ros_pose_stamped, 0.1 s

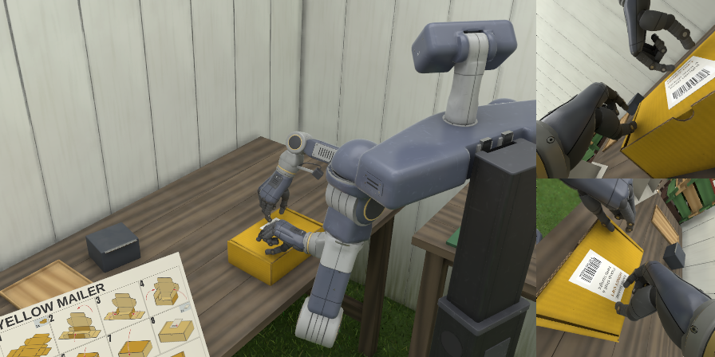R 570 101 906, 17 -12 -98, -19 97 -15, 19, tips 15 23 124, 15 72 125, 6 43 74, -10 41 66, -21 39 59. L 454 209 906, 52 53 -67, -67 -23 -70, 15, tips 18 -27 125, 15 -70 126, 6 -44 74, -10 -40 66, -22 -39 60. Base. Camera -716 907 1904, 74 -45 -50, -52 -86 0
right_pose: {position: {x: 0.5701, y: 0.1015, z: 0.9062}, orientation: {x: -0.104, y: 0.989, z: -0.069, w: 0.079}}
right_gripper: {position: 0.0193}
right_thumb: {thumb_x: 0.0155, thumb_y: 0.0234, thumb_z: 0.1240}
right_index: {index_x: 0.0154, index_y: 0.0719, index_z: 0.1251}
right_middle: {middle_x: 0.0063, middle_y: 0.0434, middle_z: 0.0740}
right_ring: {ring_x: -0.0097, ring_y: 0.0405, ring_z: 0.0656}
right_little: {little_x: -0.0214, little_y: 0.0390, little_z: 0.0594}
left_pose: {position: {x: 0.4537, y: 0.2090, z: 0.9058}, orientation: {x: -0.778, y: 0.478, z: -0.088, w: 0.398}}
left_gripper: {position: 0.0152}
left_thumb: {thumb_x: 0.0180, thumb_y: -0.0267, thumb_z: 0.1249}
left_index: {index_x: 0.0151, index_y: -0.0695, index_z: 0.1258}
left_middle: {middle_x: 0.0058, middle_y: -0.0442, middle_z: 0.0744}
left_ring: {ring_x: -0.0099, ring_y: -0.0401, ring_z: 0.0658}
left_little: {little_x: -0.0216, little_y: -0.0391, little_z: 0.0598}
base: {forward: 0.0000, left: 0.0000, turn_left: 0.000}

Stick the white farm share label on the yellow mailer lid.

right_pose: {position: {x: 0.5594, y: 0.0828, z: 0.9448}, orientation: {x: -0.043, y: 0.995, z: -0.066, w: 0.068}}
right_gripper: {position: 0.0000}
right_thumb: {thumb_x: 0.0185, thumb_y: 0.0534, thumb_z: 0.1140}
right_index: {index_x: 0.0194, index_y: 0.0419, index_z: 0.1151}
right_middle: {middle_x: 0.0063, middle_y: 0.0434, middle_z: 0.0715}
right_ring: {ring_x: -0.0098, ring_y: 0.0405, ring_z: 0.0630}
right_little: {little_x: -0.0206, little_y: 0.0391, little_z: 0.0567}
left_pose: {position: {x: 0.4450, y: 0.2196, z: 0.9345}, orientation: {x: -0.780, y: 0.481, z: -0.094, w: 0.389}}
left_gripper: {position: 0.0587}
left_thumb: {thumb_x: 0.0310, thumb_y: 0.0143, thumb_z: 0.1199}
left_index: {index_x: 0.0153, index_y: -0.0746, index_z: 0.1257}
left_middle: {middle_x: 0.0058, middle_y: -0.0432, middle_z: 0.0744}
left_ring: {ring_x: -0.0099, ring_y: -0.0401, ring_z: 0.0659}
left_little: {little_x: -0.0212, little_y: -0.0391, little_z: 0.0592}
